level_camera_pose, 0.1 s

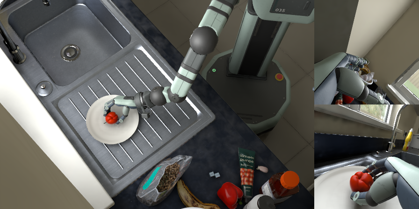R -179 1458 572, -54 67 -50, -82 -28 50, 40, tips 13 12 104, 19 65 105, 3 64 105, -10 59 102. L 476 1158 495, -99 -10 -3, -4 5 100, 81, tips 13 10 103, 18 -89 104, 3 -89 105, -11 -90 102. Camera 2399, -1 92 39, 100 1 0
R455864393446567450418472550040t500500500i500500500m500500500r500500500 L619790374401490497496505600081t500500500i500500500m500500500r500500500

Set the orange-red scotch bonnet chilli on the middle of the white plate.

R455864393446567450418472550042t500499500i499501500m500501500r500501500
